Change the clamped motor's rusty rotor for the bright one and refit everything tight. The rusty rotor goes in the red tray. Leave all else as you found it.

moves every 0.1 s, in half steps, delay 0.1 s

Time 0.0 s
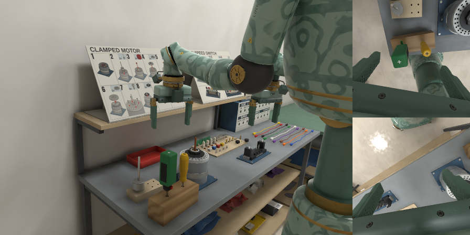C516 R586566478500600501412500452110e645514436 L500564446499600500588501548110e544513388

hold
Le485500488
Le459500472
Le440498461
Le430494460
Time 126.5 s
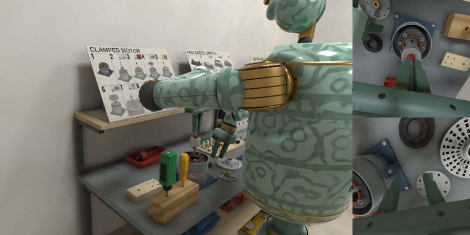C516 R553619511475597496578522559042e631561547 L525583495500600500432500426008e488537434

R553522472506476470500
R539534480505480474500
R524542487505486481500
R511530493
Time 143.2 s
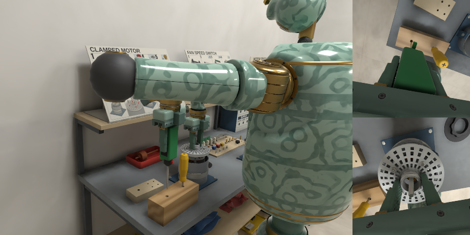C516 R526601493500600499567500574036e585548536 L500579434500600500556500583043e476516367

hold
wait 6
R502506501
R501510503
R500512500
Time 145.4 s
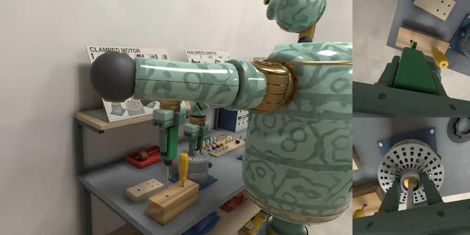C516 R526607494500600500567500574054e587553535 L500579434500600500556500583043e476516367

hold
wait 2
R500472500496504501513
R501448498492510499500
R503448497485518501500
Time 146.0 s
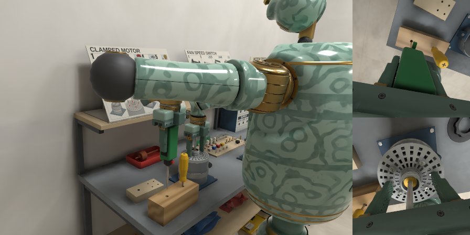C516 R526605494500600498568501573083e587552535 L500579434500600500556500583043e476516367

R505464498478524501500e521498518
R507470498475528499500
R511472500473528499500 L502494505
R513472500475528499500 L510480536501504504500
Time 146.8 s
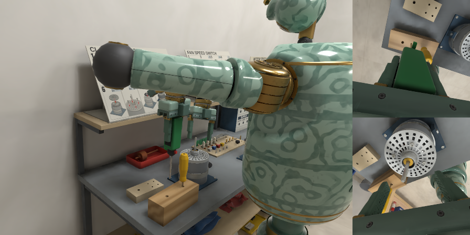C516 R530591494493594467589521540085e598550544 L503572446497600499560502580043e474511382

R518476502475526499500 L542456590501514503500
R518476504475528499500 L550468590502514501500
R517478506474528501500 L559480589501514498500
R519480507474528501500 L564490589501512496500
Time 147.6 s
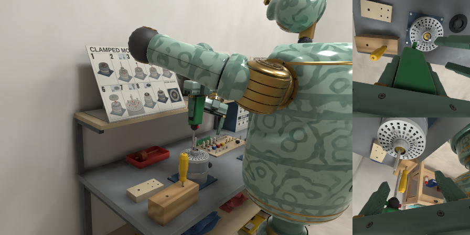C516 R537582496473577442596527492085e620554550 L524564483498600499574502567043e483503425

R518478509474526501500
R518478509475526499500
R518478509475528499500
R516478508474528501500
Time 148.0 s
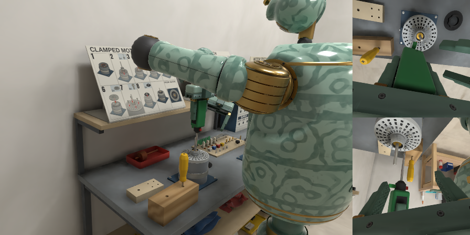C516 R541577498461565435592524469085e632556550 L526567486500600500576500565043e483506428

R516478510474528501500
R517478511474528501500
R517476511474528501500
R516476510476526502500
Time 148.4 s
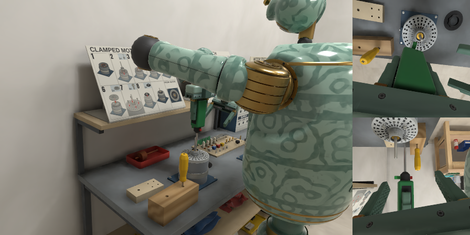C516 R544573500447552434583516446085e644556549 L526567486500600500576500565043e483507428

R516478510477526500500
R514480509475528499500
R512480509477526500500
R507486505485516501500
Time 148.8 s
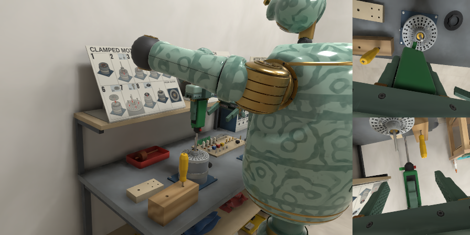C516 R547568503433541437570505429085e655554547 L526567486500600500576500565043e483507427

hold
hold
hold
hold
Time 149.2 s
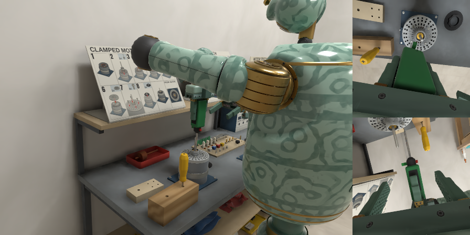C516 R548566503429536440565500424085e659553546 L526567486500600500576500565043e483507427

R476512479
R449524458
R434530448
R436532449500500500500
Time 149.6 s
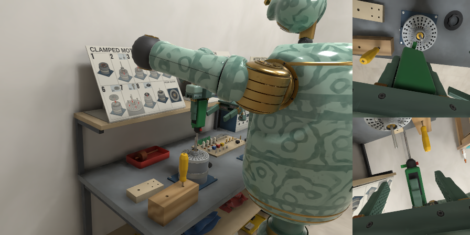C516 R543569499429536439565500424085e653557546 L526567486500600500576500565043e483506428

R440532448
R441530451
R450526456e444538473
R463520461e458532474
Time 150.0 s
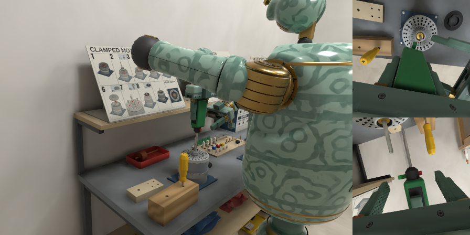C516 R529575489429536439565500424085e637567543 L526567486500600500576500565043e483506428

R491512465
R513504469
R521500476
R516500485
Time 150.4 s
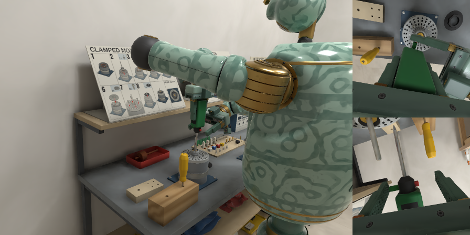C516 R526578481429536439565500424085e633572539 L526567486500600500576500565043e483506428

R510500491
R503496499
R506490519
R512484543
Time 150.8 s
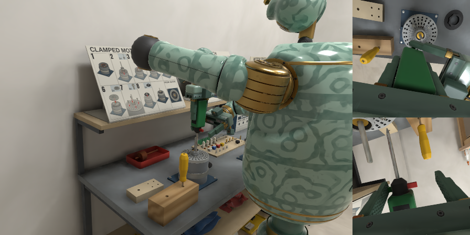C516 R528578480429536440565500424085e634572538 L526567486501600500576500565043e483506427

R531478556
R548472556
R556466556 L503496499
R558466557
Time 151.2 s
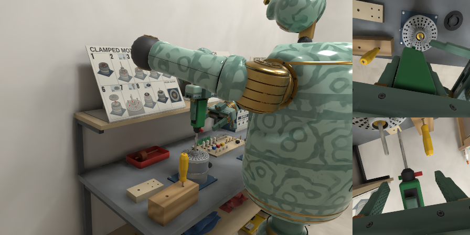C516 R534574490429536440565500424085e642565543 L525567486500600500576500565043e483506427

R558466557
R554470551
R533480531
R513492511
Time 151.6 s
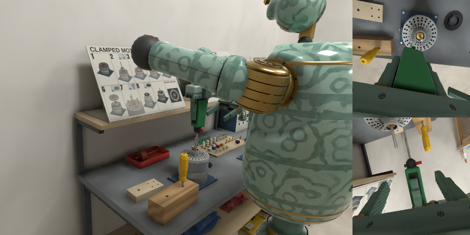C516 R546567502429536440565500424085e656554546 L526567486500600500576500565043e483506427

hold
hold
L502506501
L502514501
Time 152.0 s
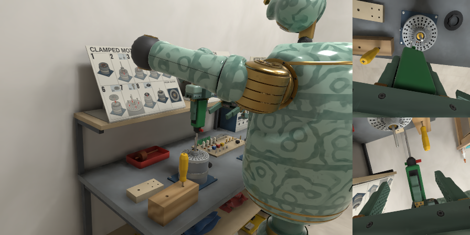C516 R547567503429536439565500424085e658553546 L526567486500600500576500565043e483506428

L501514498
L501510498
L501510498
L503512499
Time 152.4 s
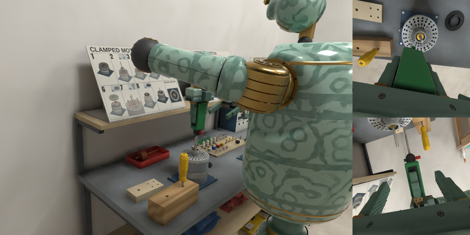C516 R547567503429536439565500424085e658553546 L526570486500600500576500565043e483508428

L502512501
L500514500
L501516498
hold
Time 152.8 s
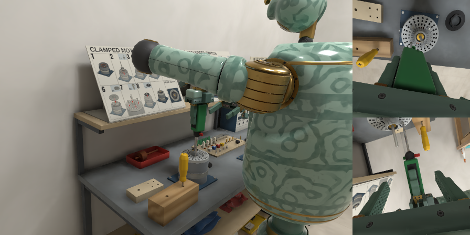C516 R548566503429536439565500424085e658553546 L526571486500600500576500565043e483509428

L500518500
hold
hold
hold
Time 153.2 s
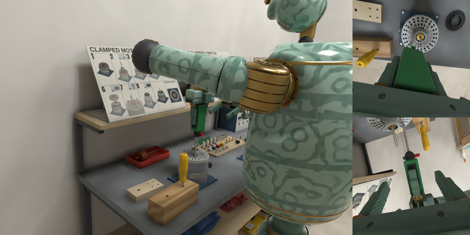C516 R548566503429536439565500424085e658553546 L526571486499600500576500565043e483509429

L499518497
hold
hold
L500520500
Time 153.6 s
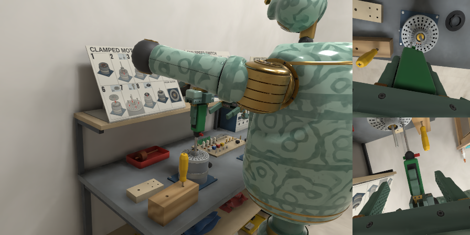C516 R548566503429536439565500424085e658553546 L526572486500600500576500565043e483509428

hold
hold
hold
L499520497
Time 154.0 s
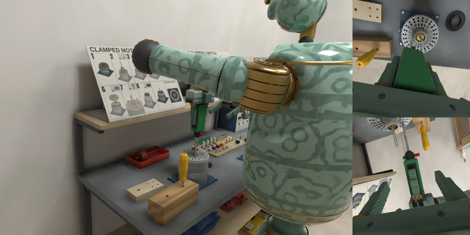C516 R548566503429536439565500424085e658553546 L526572486499600500576500565043e483509429

hold
hold
L500520500
hold
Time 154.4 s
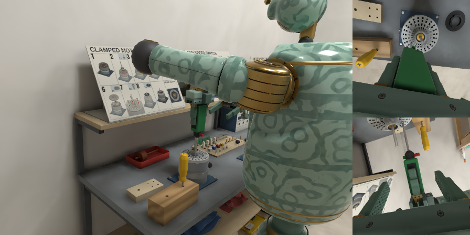C516 R548566503429536439565500424085e658553546 L526572486500600500576500565043e483510428

hold
L499520497
hold
hold
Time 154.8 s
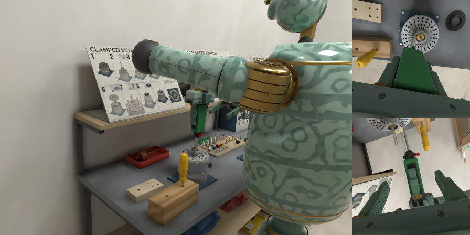C516 R548566503429536439565500424085e658553546 L526572486499600500576500565043e483510428

hold
hold
hold
hold
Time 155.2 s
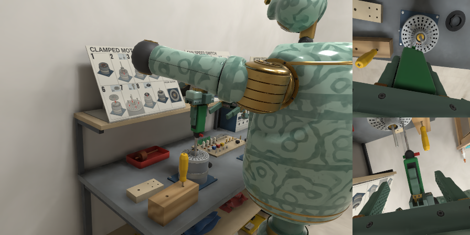C516 R548566503429536439565500424085e658553546 L526572486500600500576500565043e483510428

hold
hold
hold
hold
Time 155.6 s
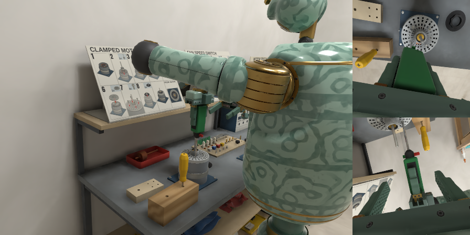C516 R548566503429536439565500424085e658553546 L526572486500600500576500565043e483510428

L500516500500502500490
L500516500500504500490
L498516499500504500490
hold
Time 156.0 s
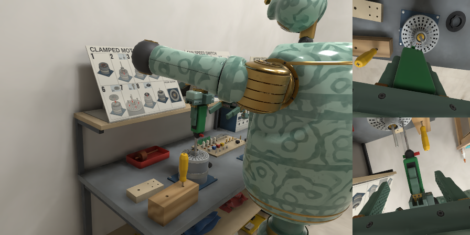C516 R548566503429536439565500424085e658553546 L526573486499600500575500567042e483510428

hold
hold
hold
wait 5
L498506499500496500500
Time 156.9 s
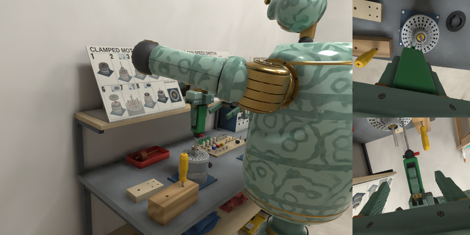C516 R548566503429536439565500424085e658553546 L526573486500600500575500566042e483510428

L498496499500488500500
L500490500500488500500
L502482501500496500500
L508474507500508500500
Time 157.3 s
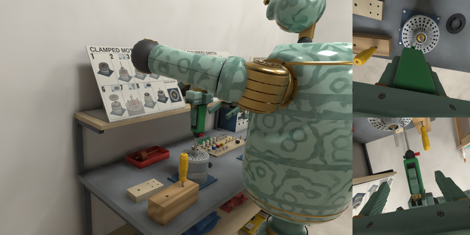C516 R547567503429536439565500424085e658553546 L526572486500600500571500571042e483509428

L515474516500516500500
L533482533
L545492546e533502550
L538500537502502501500
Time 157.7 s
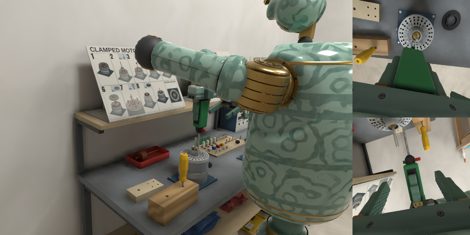C516 R547566503429536439565500424085e658553546 L529568490500600500576500566042e486506432

L520506520
L506510506
L502510501
L501512498
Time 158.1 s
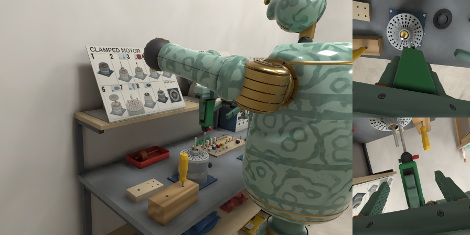C516 R547566503429536439565500424085e658553546 L534569495500600500576500565042e490508438

L501514498
L501514498
L500514500
R500500500 L500516500
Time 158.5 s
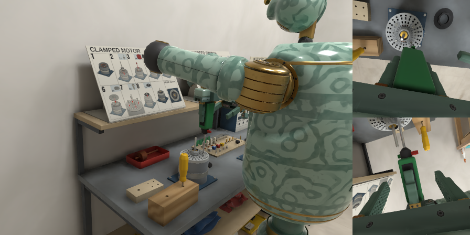C516 R547566503429536439565500424085e658553546 L535571495500600500576500565042e490509439

hold
hold
hold
L498518499
